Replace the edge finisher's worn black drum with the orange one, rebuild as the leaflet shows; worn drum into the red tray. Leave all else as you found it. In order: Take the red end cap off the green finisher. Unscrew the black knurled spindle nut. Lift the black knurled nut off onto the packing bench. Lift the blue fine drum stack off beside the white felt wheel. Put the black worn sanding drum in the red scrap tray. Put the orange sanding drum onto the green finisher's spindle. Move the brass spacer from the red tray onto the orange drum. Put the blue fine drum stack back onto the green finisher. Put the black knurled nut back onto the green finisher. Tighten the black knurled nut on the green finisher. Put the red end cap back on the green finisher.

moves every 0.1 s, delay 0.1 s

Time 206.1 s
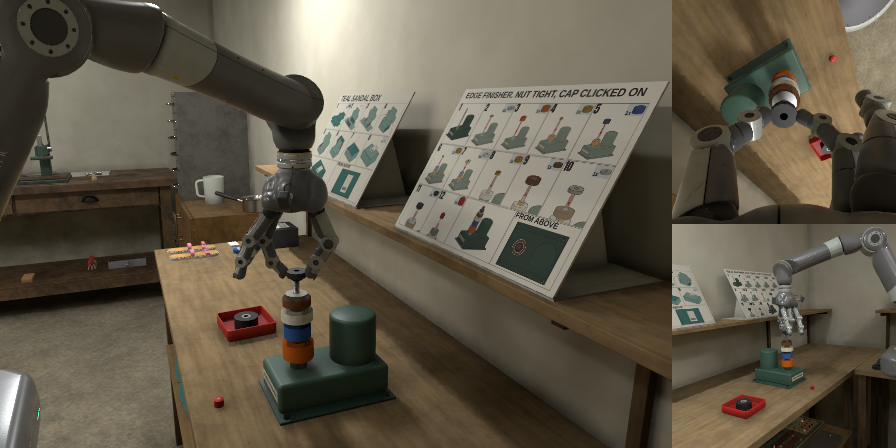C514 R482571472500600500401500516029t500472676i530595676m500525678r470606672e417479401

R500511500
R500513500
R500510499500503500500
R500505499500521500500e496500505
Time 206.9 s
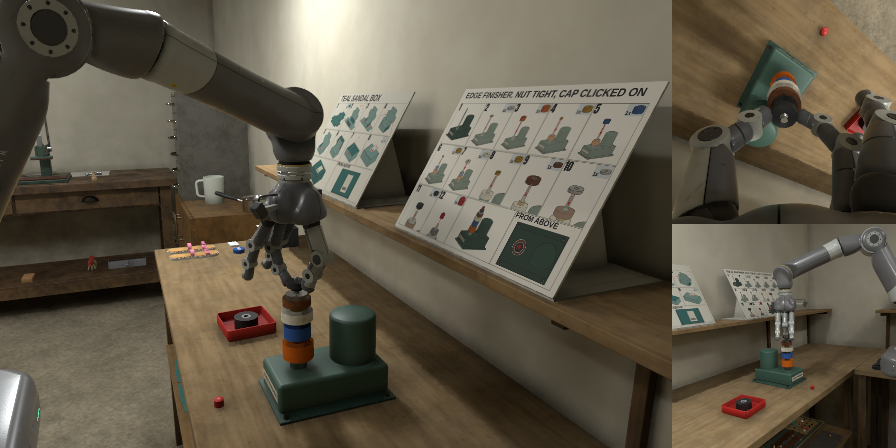C514 R482576473500600501434499576029t500473676i530595676m500525678r470606672e416480404

R500501500499550500500
R500501500500550500500
R500501500500549500500
R501501500500549500500
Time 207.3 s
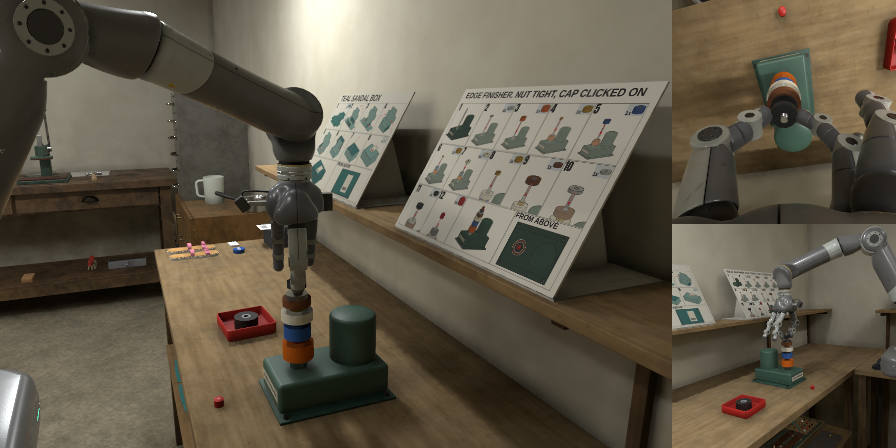C514 R482576473500600500505500600029t500473676i530595676m500525678r470606672e414480406

R501501500500550500500
R501501500500550499500
R501501500500549499500
R501501500500549500500
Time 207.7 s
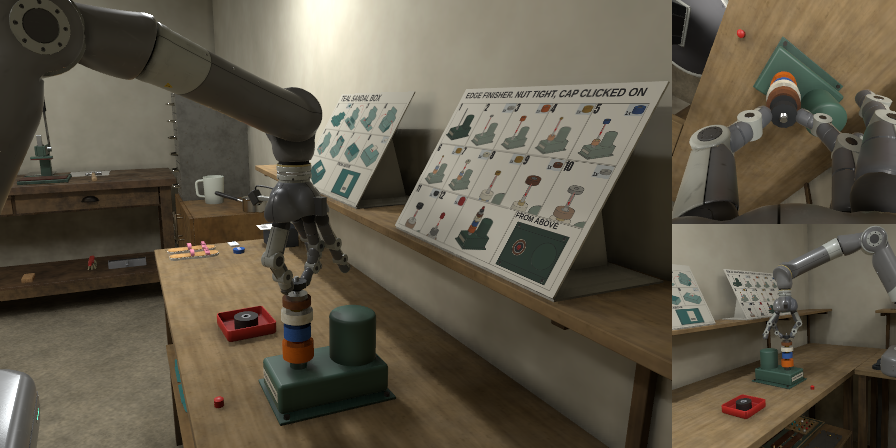C514 R482576472501600500573500568029t500473676i530595676m500525678r470606672e412480408

R501501500500549500500
R501501500500549500500
R501501500500549500500
R501501500500550500500
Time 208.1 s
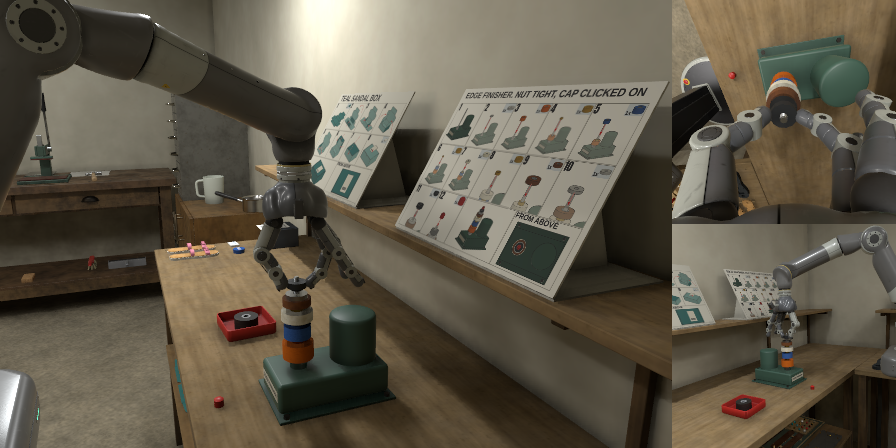C514 R482576472500600500600500499029t500472676i530595676m500525678r470606672e410480411

R501501500500550499500
R501501499500549499500
R501501499500549500500
R501501500500549500500e493502509
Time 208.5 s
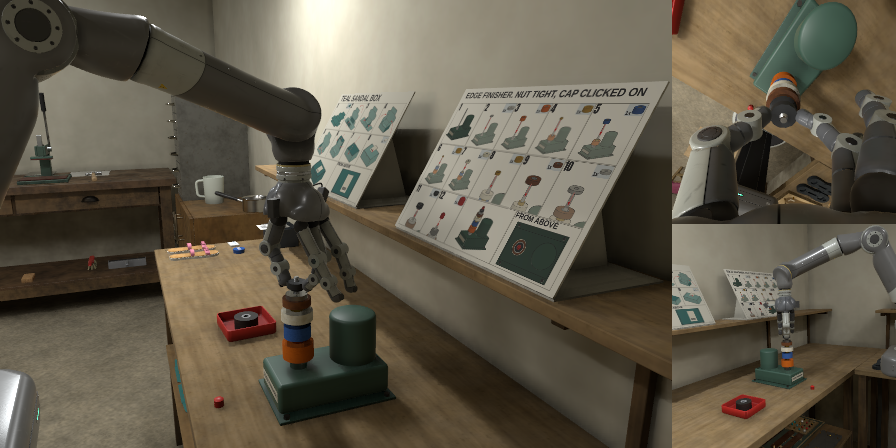C514 R482576472500600500571500430029t500472676i530595676m500525678r470606672e408480413

R501501499500549500500
R501501499500549499500
R501501499500549499500
R501501499500549500500
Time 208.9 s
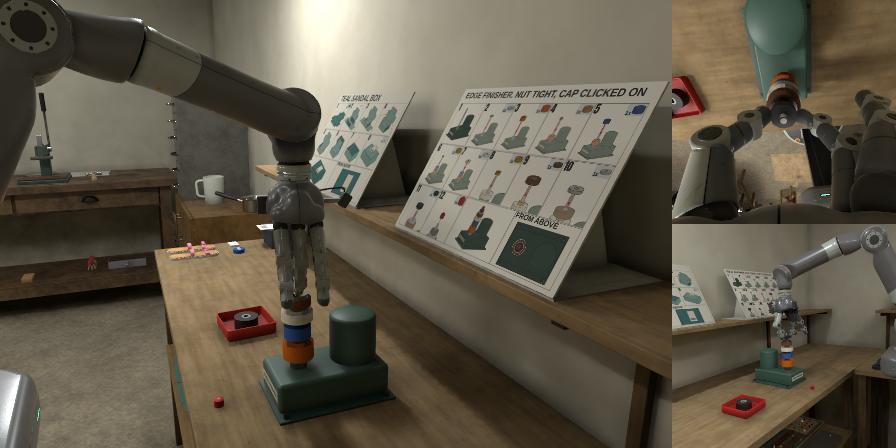C514 R482576472500600500503500400029t500472676i530595676m500525678r470606672e405481416

R501501499500549500500t500509497m500486496
R501501499500549500500t500503499m500495499r500501500
R501501499500546500500t500499500m500501500
R501501499499528500500t500498500m500502500
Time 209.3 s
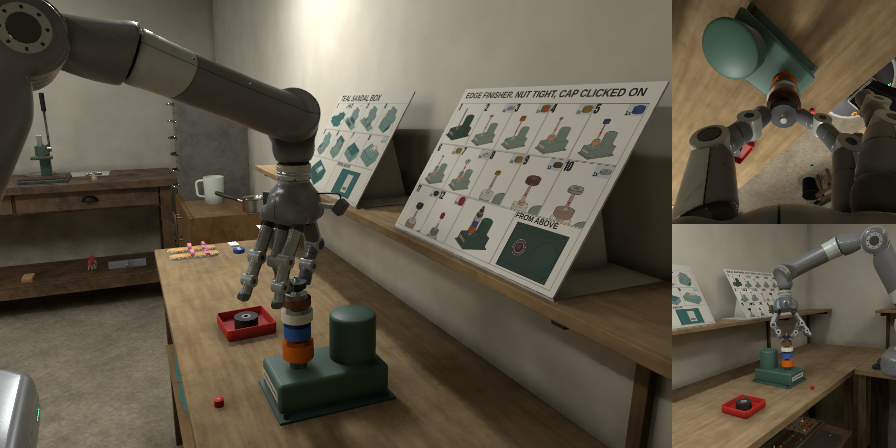C514 R482576472500600500435500424031t500471676i530595676m500526678r470606672e403482419

R500501499499509500500t500497500m500503500r500500501
Rt500496500m500504500
R500500500t500493500i500514493m500507500r500508494
R500500501500498500500i500520489r500508494
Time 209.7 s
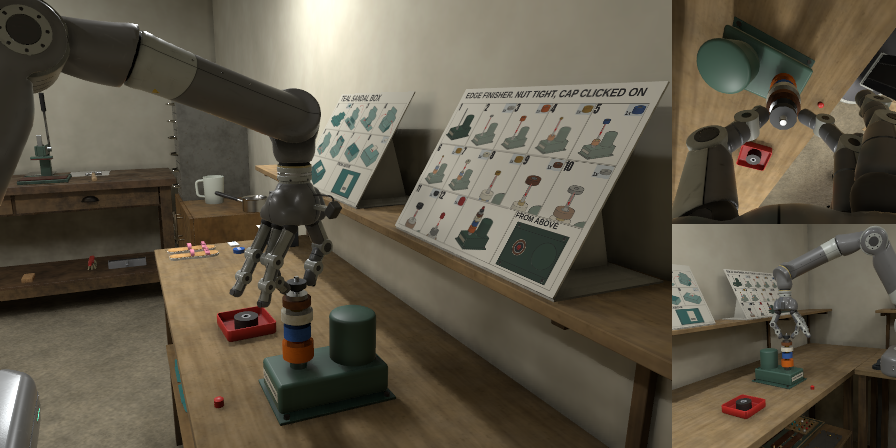C514 R482576472500600499429500430040t500467676i530598675m500531678r470606671e402482420

R500500500500483500500t500497500i500519488r500515489
R500500499500463500500i500514490m500501500r500514489
R501500499500453500500i500511491r500509493
R501500500500451500500r500505496
